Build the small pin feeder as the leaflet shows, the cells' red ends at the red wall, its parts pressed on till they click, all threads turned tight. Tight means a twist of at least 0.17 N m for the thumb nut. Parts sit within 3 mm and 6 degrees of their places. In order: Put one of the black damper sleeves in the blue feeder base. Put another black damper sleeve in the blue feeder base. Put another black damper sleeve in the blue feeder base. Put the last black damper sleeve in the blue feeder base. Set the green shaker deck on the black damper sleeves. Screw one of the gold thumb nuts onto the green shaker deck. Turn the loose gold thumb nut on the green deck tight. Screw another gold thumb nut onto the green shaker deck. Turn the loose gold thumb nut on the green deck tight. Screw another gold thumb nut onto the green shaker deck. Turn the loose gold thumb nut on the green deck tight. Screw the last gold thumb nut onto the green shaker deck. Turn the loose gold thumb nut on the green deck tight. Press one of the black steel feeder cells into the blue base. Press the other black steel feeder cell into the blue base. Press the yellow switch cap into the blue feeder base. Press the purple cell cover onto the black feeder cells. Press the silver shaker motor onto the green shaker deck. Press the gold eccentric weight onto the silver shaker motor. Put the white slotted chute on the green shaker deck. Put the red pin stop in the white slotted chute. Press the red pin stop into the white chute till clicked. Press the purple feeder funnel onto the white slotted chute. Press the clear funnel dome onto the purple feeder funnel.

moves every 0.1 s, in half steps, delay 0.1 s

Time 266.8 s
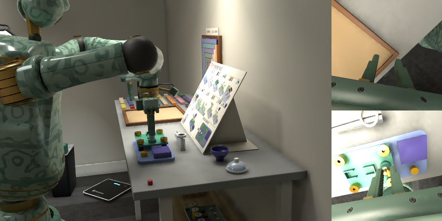C512 R483580543500600500518500402016e485508472 L462568632500600500421500438034e397508665

hold
hold
R497496499500500500516
hold
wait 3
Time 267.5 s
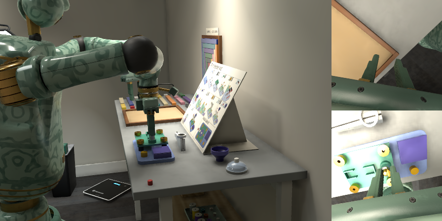C512 R483580543500600500518500402032e485508472 L462567632500600500421500438034e397507665

R500500500
R502490499
R500472500500498500500
R511466507500480500500
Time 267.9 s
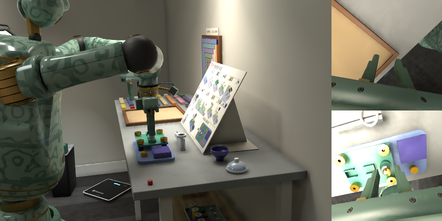C512 R483578543500600500518500402032e484506471 L462568632500600500421500438034e397507665

R529472517498448501500
R546486526498420501500e505538520
R554500530500406500500
R557510531500402500500
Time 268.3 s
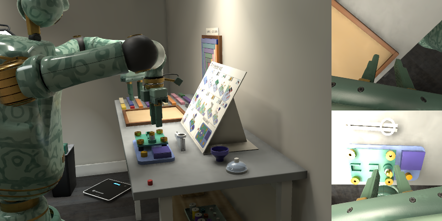C512 R491573547500600500559500419032e485512476 L462567632500600500421501438034e397507665

R558512533500400500500
R555514532500402500500
R551518530499408498500
R541520524501422497500
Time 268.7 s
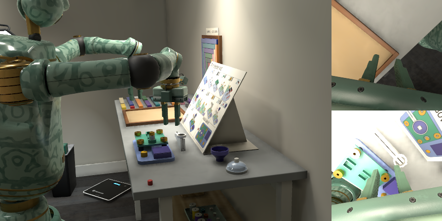C512 R503576554499600500598501479032e485523485 L462568632500600500421501438034e397507665

R527518517502444499500
R514512508501468497500
R505506504501486497500
hold
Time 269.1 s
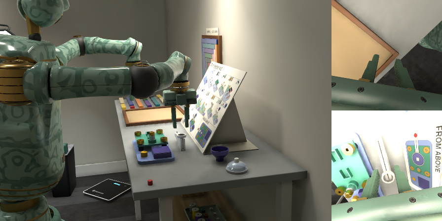C512 R508579557500600500599500516032e484527489 L462567632500600500421501438034e397507665

hold
R499498498
R496506498
R492518498
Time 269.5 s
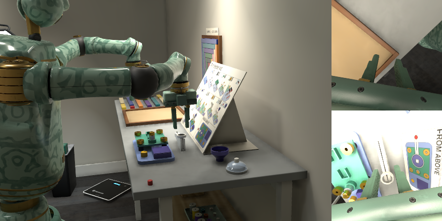C512 R508580557500600500599500516032e484527488 L462567632500600500421500438034e397507665

R492534498
R496548498
R496550498
R497540499
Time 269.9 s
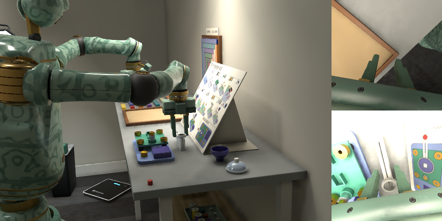C512 R507589556500600500599500516032e483533488 L462568632500600500421500438034e397507665

R498524501
hold
hold
hold
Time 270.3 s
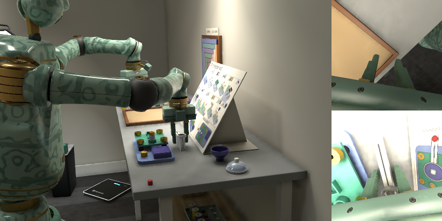C512 R507592557500600500599500516032e483535488 L462568632500600500421500438034e397507665

R499498498500500500468
hold
hold
hold
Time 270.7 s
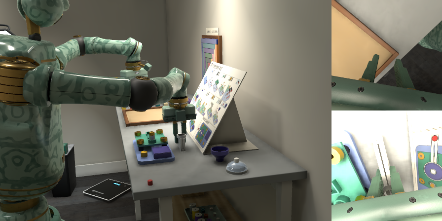C512 R507592556500600500599500516015e483535488 L462568632500600500421500438034e397507665

R500488500
R500470500
R500442500
R497416499
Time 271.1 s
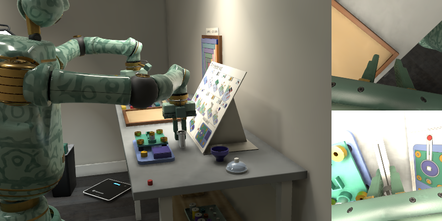C512 R507586557500600500599500516015e483531488 L462568632500600500421500438034e397507665

R485408502
R465416508
R437442515
R410474522498498501500
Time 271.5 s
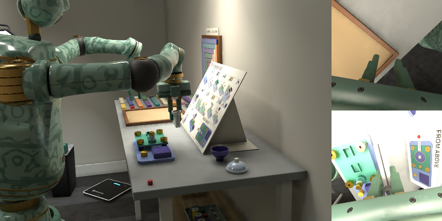C512 R500569558501600500599499516015e484520487 L462568632500600500421500438034e397507665

R400500521
R403514522501496502500
R428524516
R465534508
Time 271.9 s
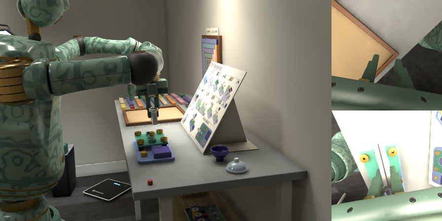C512 R481571563501600500598499519015e483519490 L462568632500600500421500438034e397507665

R489532502
hold
hold
hold
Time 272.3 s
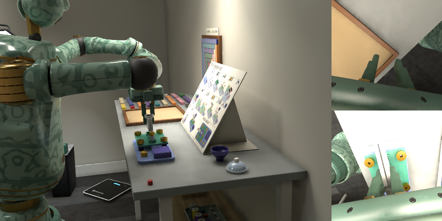C512 R479575563500600500598500519015e483521490 L462568632500600500421500438034e397507665

R499514498
R499530498
R500530500
R500520500
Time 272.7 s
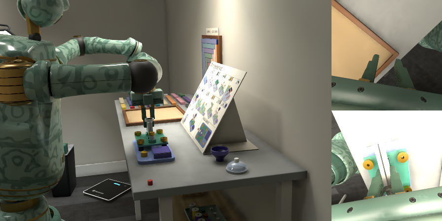C512 R479580563500600500598500518015e483525490 L462568632500600500421500438034e397507665

R499510498
hold
hold
R500502500500500500500
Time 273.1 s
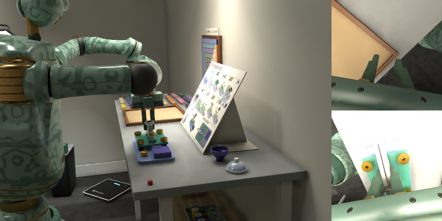C512 R479582563500600500598500518015e483526490 L462568632500600500421500438034e397507665

hold
hold
R499506498
R499512498
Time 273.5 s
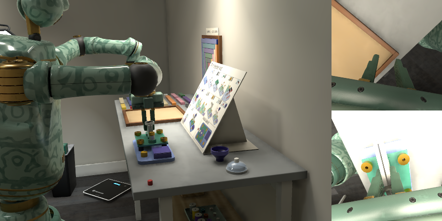C512 R479582563500600500598500518015e483526490 L462567632500600500421500438034e397507665

hold
R499502498
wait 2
R499502498500500500515
hold
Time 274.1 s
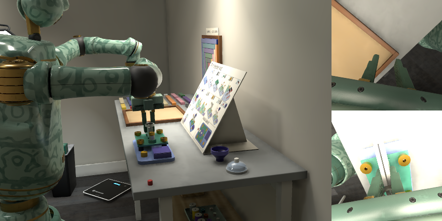C512 R479583563500600500598500519015e483527490 L462568632500600500421500438034e397507665

hold
R498498501
R498488501
R500468500
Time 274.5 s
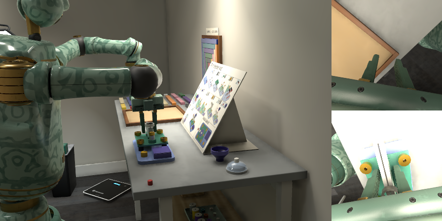C512 R479583563500600500598500518030e483526490 L462568632500600500421500438034e397507665

R500442500e501466502
R499416498e500448500
R500424477
R504460437
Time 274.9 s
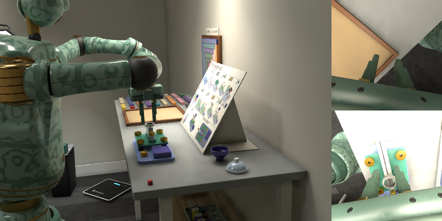C512 R479569562500600500598499519030e484517488 L462567632500600500421500438034e397507665

R505494405
R506514395
R505524394
R506526391e496528394
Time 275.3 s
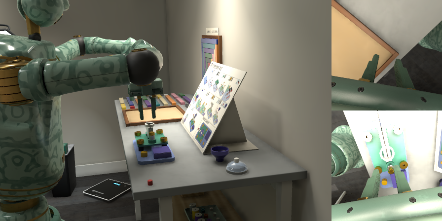C512 R481569543501600501598499519030e486517467 L462568632500600500421500438034e397507665

R506528391
R506528391
R504526392498500504500
R506526391
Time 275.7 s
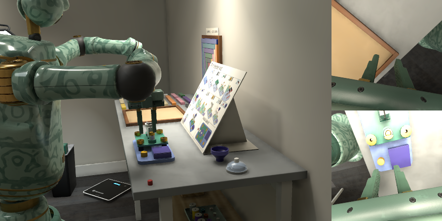C512 R482574519501600501598499519030e481523444 L462568632500600500421500438034e397507665

R506528391498500501500
R505528389
R505526394
R506526398
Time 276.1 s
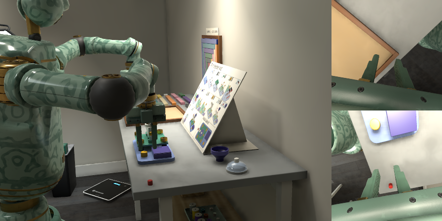C512 R484580496500600501598500518030e469527422 L462567632500600500421500438034e397507665

R505522412
R504514437
R501508464
hold
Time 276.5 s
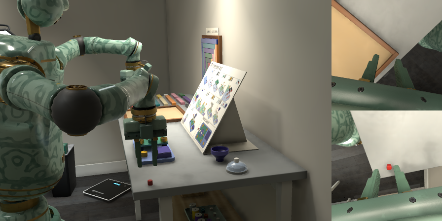C512 R485584479500600500598500518030e458528411 L462567632500600500421500438034e397507665

hold
hold
R503510501
R507522500
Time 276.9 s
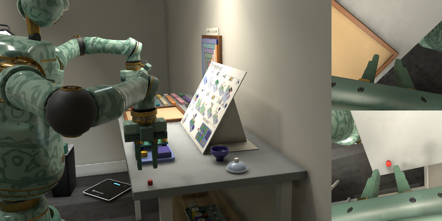C512 R485584479500600500598500518030e458529411 L462567632500600500421500438034e397507665

R506534499
R502540499
R500536500
R498526501
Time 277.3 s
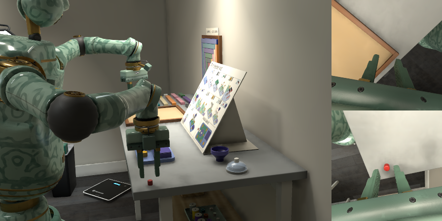C512 R486592479500600500598500518030e458532412 L462567632500600500421500438034e397507665

R498512501
R500502500
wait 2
R497500499500500500470
hold
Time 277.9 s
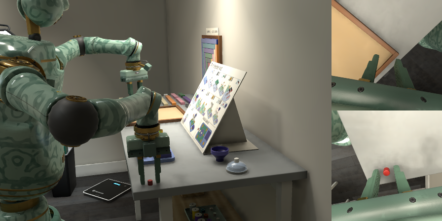C512 R486595479500600500598500518030e458533412 L462567632500600500421500438034e397507665

hold
R500498500
R500488500
R501470502
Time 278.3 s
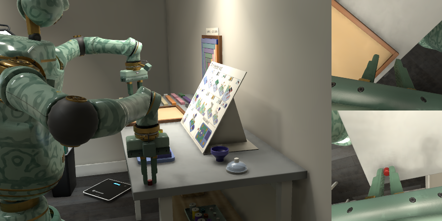C512 R486595479500600500598500518012e458533412 L462568632500600500421500438034e397507665

R498456520
R493450554
R491454581
R490462595
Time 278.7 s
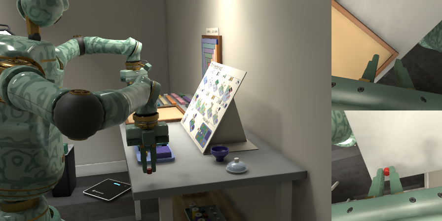C512 R485585486500600500598500518012e466529419 L462567632500600500421501438034e397507665

R490468602
R489470605
R489472605
R488472603502500499500e542484599
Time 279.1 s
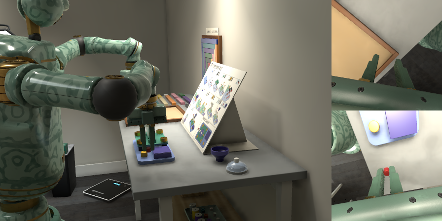C512 R483578509500600499598500518012e479524440 L462568632500600500421501438034e397507665

R488470603e533482600
R488470603e525478602
R489470605e516476603
R489470605e507476604
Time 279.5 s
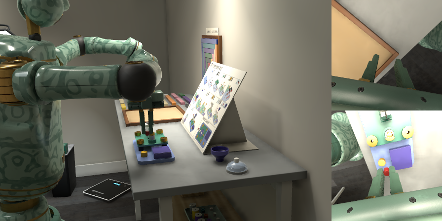C512 R481572532500600499598500518012e485520463 L462568632500600500421501438034e397507665

R489468605e500476603
R491470604e493480603
R491472604
R489472605
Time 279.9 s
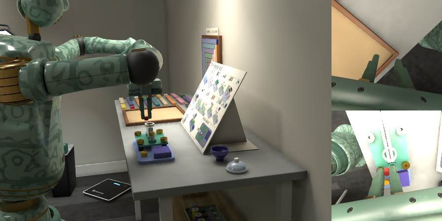C512 R479566555499600499598501518012e484514486 L462568632500600500421500438034e397507665

R491490600
R492518590
R495538569
R497540542
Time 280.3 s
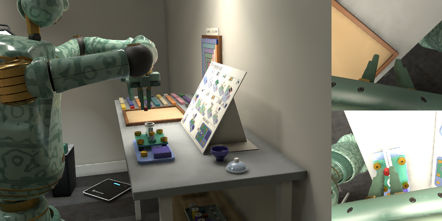C512 R476566576499600499598501519012e478516505 L462568632500600500421501438034e397507665

R500530519
R500514504501500497500
R502502499501500497500
hold
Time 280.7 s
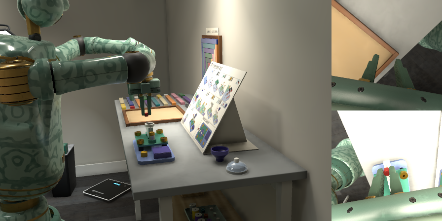C512 R476572580500600500598500518012e477519507 L462568632500600500421500438034e397507665

hold
hold
R500514500
R497526499
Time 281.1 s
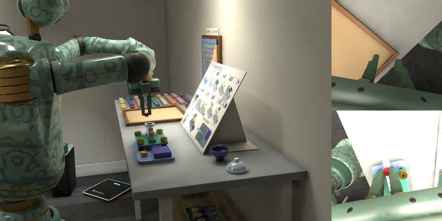C512 R476572580500600500598500518012e477520507 L462568632500600500421500438034e397507665

R497526499
R500518500
R500510500
hold
